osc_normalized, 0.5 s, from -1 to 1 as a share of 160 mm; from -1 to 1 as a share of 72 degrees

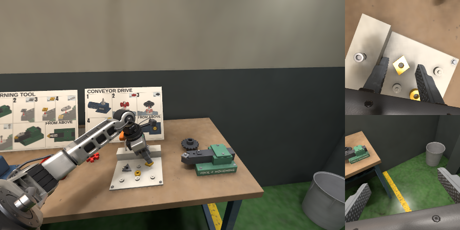R 165 -330 426, 85 23 -47, 32 -94 12, 110. L 447 428 54, 28 -21 -94, -60 -80 0, 45. Base. Head 36 26. Camera 114 54 494, 72 53 -44, 59 -81 0

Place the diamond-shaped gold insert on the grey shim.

[0.000, 0.000, 0.000, 0.000, 0.000, 0.000, -1.00, -0.002, 0.002, -0.107, 0.000, 0.000, 0.000, 0.19, 0.000, 0.000, 0.000, 0.000, 0.000]
